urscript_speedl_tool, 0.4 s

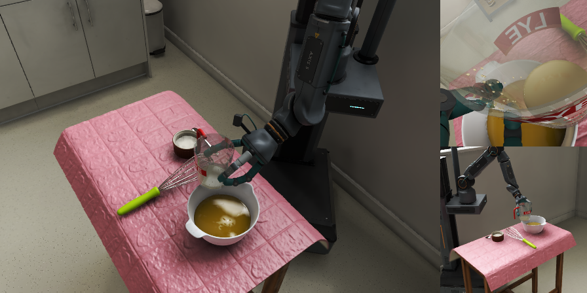R 39 672 551, -73 55 -41, 16 72 68, 65, tips 0 -20 146, 73 45 144, -13 6 146. Camera 829, 3 72 70, 100 -4 0

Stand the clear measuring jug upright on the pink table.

speedl(in_tool([0.108, 0.029, 0.048, -0.09, 0.15, 0.11]), a=5)
rq_move(166)
set_thumb([0.000, 0.000, 0.000])
set_index([0.000, 0.000, 0.000])
set_middle([0.000, 0.000, 0.000])
